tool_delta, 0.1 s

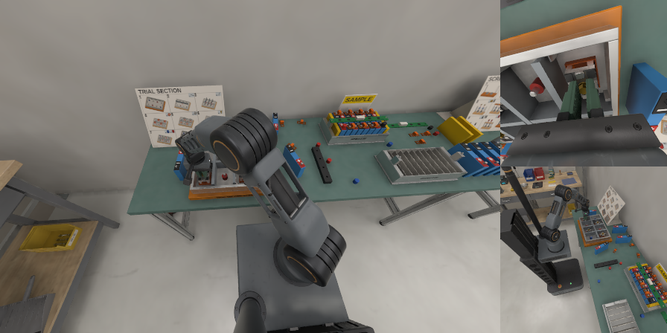R -209 624 393, 1 100 -1, -100 1 -3, 12. Base. Head -5 56. Camera 718, 0 83 56, 100 0 0

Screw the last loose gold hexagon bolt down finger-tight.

R500500500500500523488 B500500500 E500499
